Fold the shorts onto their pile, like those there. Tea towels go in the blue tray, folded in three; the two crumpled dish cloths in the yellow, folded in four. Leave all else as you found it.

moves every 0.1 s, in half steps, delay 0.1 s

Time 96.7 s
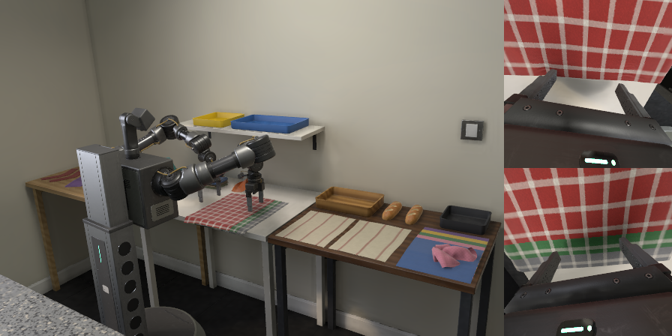C517 R497700759499600500546500589110e506614702 L439700796499600500433499426110e391611830

R502516490499514498500 L502518504502486499500
R502518495497510499500e503506501 L501520502502490499500
R500522496498508501500e502506504 L500524500500492500500
R501524497500508500500 L500524500500492500500
R499522498 L500522500500494500500
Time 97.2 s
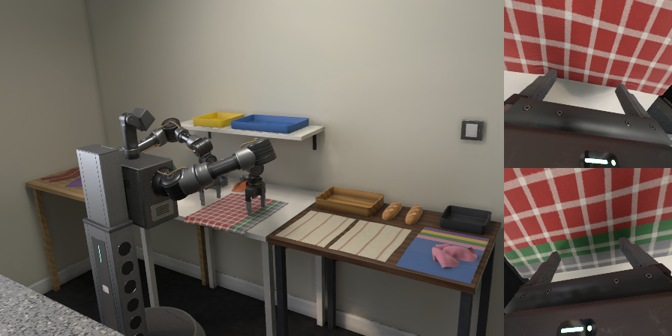C517 R497705756499600500555500584110e507616699 L439705796499600500441500419110e393615831

R499516498500504500500 L498518501500496500500
R499508498 L498510501
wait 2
R500500500
R500502500 L500502500
R500504500 L500504500
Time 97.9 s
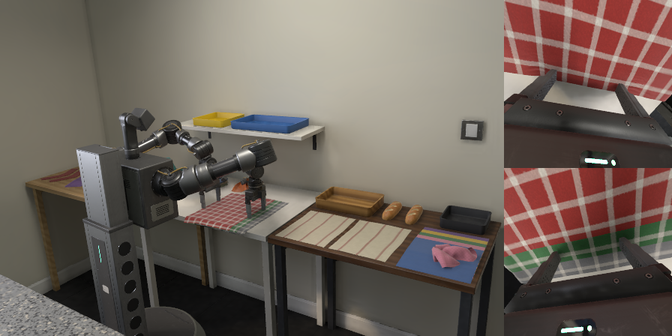C517 R497708756500600500557500582110e507618700 L439708796499600500443500418110e394618831

R498504501
R498504501 L500504500
R500504500 L500504500
R500504500 L500504500
R500504500 L500504500
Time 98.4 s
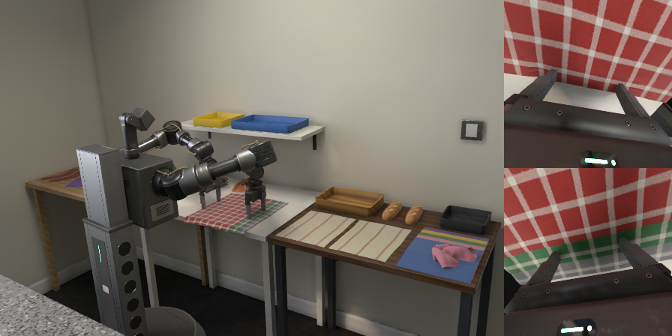C517 R497709756500600500557500582110e508619700 L439709797499600500443500418110e394619831

R500504500 L499504498
hold
hold
hold
L496504502
R502504499 L493504504
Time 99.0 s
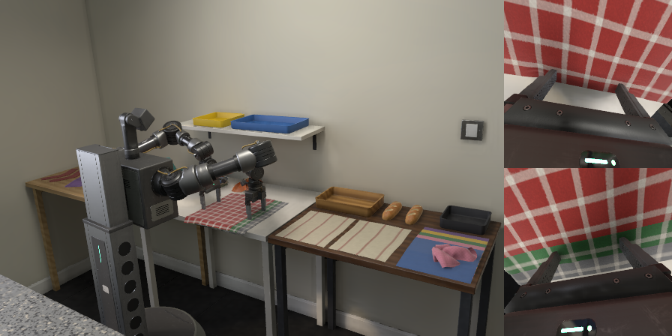C517 R497709756500600500557500582110e508619700 L439709796499600500443500418110e394619831

R505504497 L488504506
R508504494 L483504511
R510504493 L479504513
R510504493 L476504514
R512504492 L473504514500500500500
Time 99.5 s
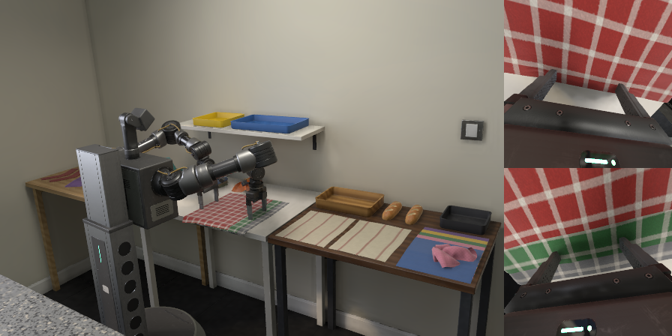C517 R498709755500600500557500582110e508619699 L436709798500600500443500418110e392619834

R512504492 L472504516
R511504490 L472504516
R511504490 L474504515
R511504490 L475504513
R512504492 L477504512500500500500
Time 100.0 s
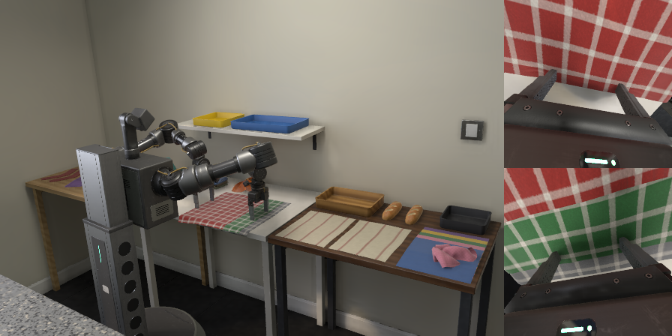C517 R501709754500600500557500582110e508620697 L430709802500600500443500418110e387619840

R510504493 L479504513
L485504510
R505504497 L490504507
hold
L496504502
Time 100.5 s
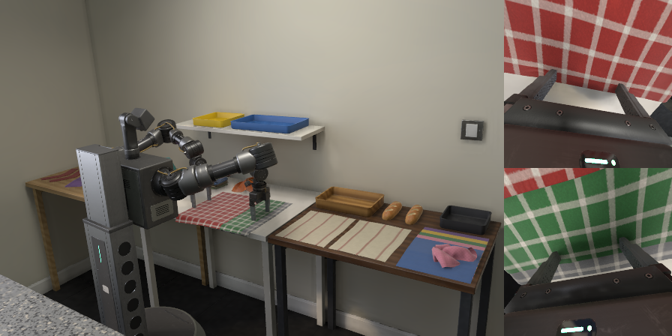C517 R502709753500600500557500582110e508620695 L426709804501600500443500418110e384619843

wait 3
R503504496 L494504501
R504504496 L487504502
R508506494 L481504503
R508504494 L477504503
R510504493 L475504504
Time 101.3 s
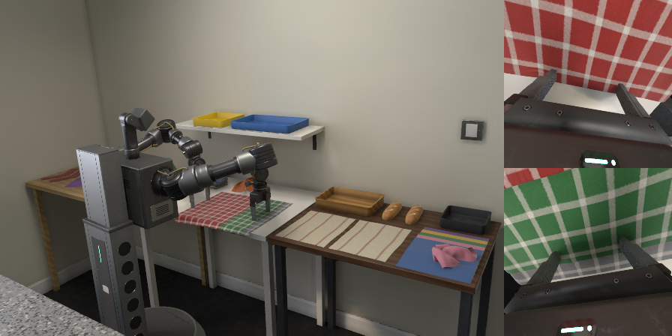C517 R503709752500600500557500582110e508620695 L424709804500600500443500418110e383619844

R512504492 L473504505
R511504490 L471504505
R511504490 L471504505501500502500
R510506493499500498500 L472504507
R510506493 L473504509
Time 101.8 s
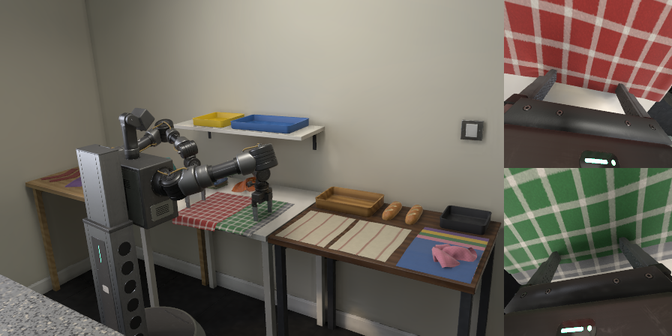C517 R505709750500600500557500582110e508621693 L418709805500600500443500418110e380619847

R510504493 L474504511
R512504492 L473504514
R512506492 L472504516
R511504490 L471504517
R511504490 L470504520
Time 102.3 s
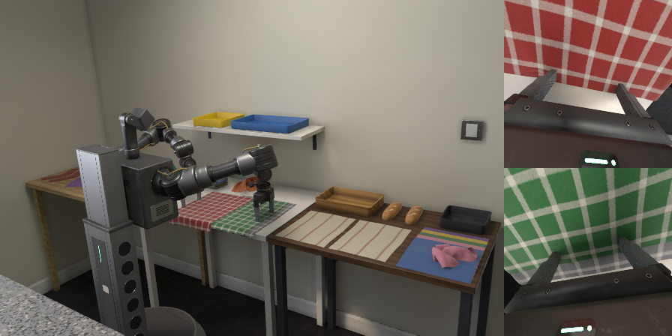C517 R507709749500600500557500582110e508621691 L412709807500600500443500418110e376618851

R512506489 L470504520
R513504491 L470504520
R512504492 L470504520
R512504492 L471504519
R511506490 L473504518
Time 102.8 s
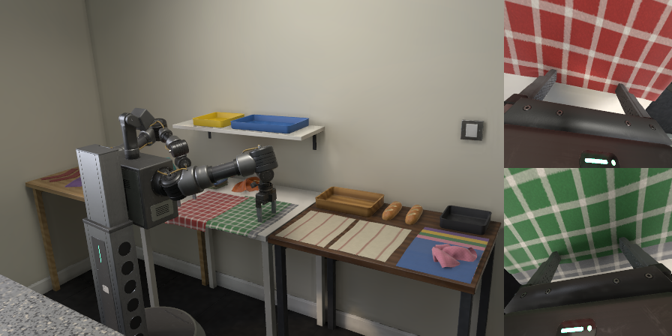C517 R510709747500600500557500582110e508622689 L405709811500600500443500418110e369619856

R510504493 L475504517
R510504493 L478504514
L481504512
R506504495 L487504509
L492504506
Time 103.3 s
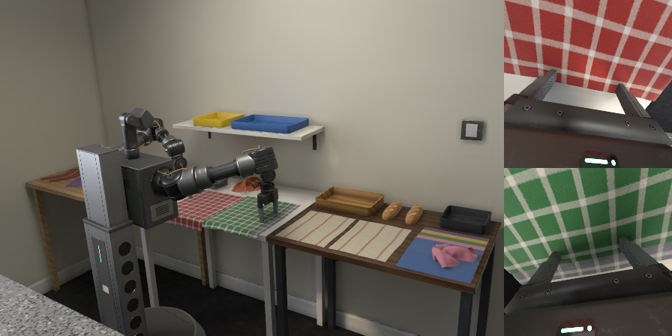C517 R511709745500600500557500582110e508622688 L399709815500600500443500418110e364619859

hold
hold
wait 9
R501494502 L499492503e496486497
R499484503 L500482504e492470493
R497474508 L503472505e490460489
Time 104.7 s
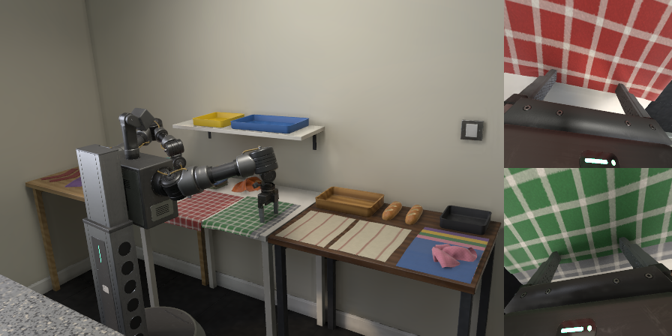C517 R512709745500600500557500582110e508622687 L398709816500600500443500418110e363618860

R494470510500500500494e493476508 L504470507500500500494e488462490
R492474515e494474514 L507474510e490472494
R487480522500500500489 L511484512500500500489
R480486537 L516488519
R472488548500500500483 L519490524500500500494
